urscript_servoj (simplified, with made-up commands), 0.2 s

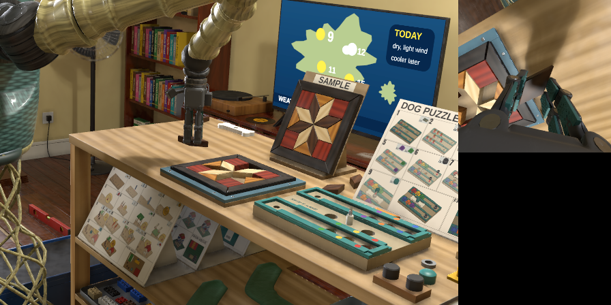R joints 128 53 34 128 -86 -58 -68, 567 -277 992, 1 0 -100, 75 66 1, 37. Torso joints 745. Base. Camera -739 -1576 1486, 72 64 -28, 68 -73 7
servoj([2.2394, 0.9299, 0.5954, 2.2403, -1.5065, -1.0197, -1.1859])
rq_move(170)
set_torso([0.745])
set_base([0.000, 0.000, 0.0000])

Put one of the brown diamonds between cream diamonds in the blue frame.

servoj([2.3089, 1.0454, 0.5239, 2.2428, -1.5211, -1.0706, -1.2639])
rq_move(192)
set_torso([0.743])
set_base([0.000, 0.000, 0.0002])
